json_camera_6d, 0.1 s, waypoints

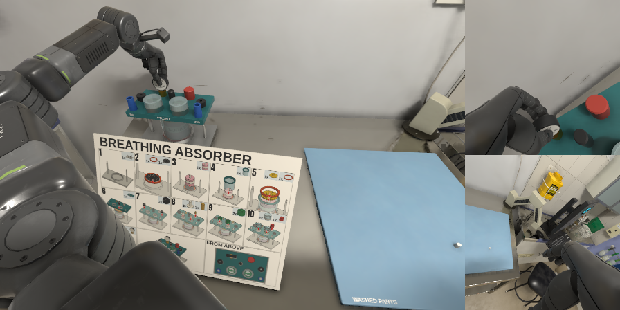R 539 88 11, 0 70 71, 66 -53 53, 96, tips 15 -12 123, 21 106 124, 4 106 125, -13 107 122, -28 104 102. L -244 -255 749, 3 69 72, -13 72 -69, 11, tips 16 -32 123, 23 -58 126, 5 -58 124, -10 -43 56, -22 -42 51. Base. Head 41 45. Camera 553, 0 -71 -71
{"right": {"position": [0.539, 0.088, 0.011], "rotation": [-0.752, -0.467, 0.465, 0.659, -0.534, 0.530], "gripper": 0.096, "thumb": [0.015, -0.012, 0.123], "index": [0.021, 0.106, 0.124], "middle": [0.004, 0.106, 0.125], "ring": [-0.013, 0.107, 0.122], "little": [-0.028, 0.104, 0.102]}, "left": {"position": [-0.244, -0.255, 0.749], "rotation": [0.991, 0.077, -0.112, -0.133, 0.716, -0.685], "gripper": 0.011, "thumb": [0.016, -0.032, 0.123], "index": [0.023, -0.058, 0.126], "middle": [0.005, -0.058, 0.124], "ring": [-0.010, -0.043, 0.056], "little": [-0.022, -0.042, 0.051]}, "base": [0.000, 0.000, 0.000], "head": [0.720, 0.787]}

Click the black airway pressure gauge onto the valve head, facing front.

{"right": {"position": [0.538, 0.085, 0.013], "rotation": [-0.752, -0.465, 0.466, 0.659, -0.531, 0.533], "gripper": 0.096, "thumb": [0.015, -0.012, 0.123], "index": [0.021, 0.106, 0.124], "middle": [0.004, 0.106, 0.125], "ring": [-0.013, 0.107, 0.122], "little": [-0.028, 0.104, 0.102]}, "left": {"position": [-0.246, -0.238, 0.764], "rotation": [0.991, 0.085, -0.101, -0.131, 0.699, -0.703], "gripper": 0.001, "thumb": [0.022, -0.076, 0.098], "index": [0.018, -0.033, 0.113], "middle": [0.005, -0.036, 0.112], "ring": [-0.010, -0.043, 0.056], "little": [-0.022, -0.042, 0.051]}, "base": [0.000, 0.000, 0.000], "head": [0.719, 0.787]}
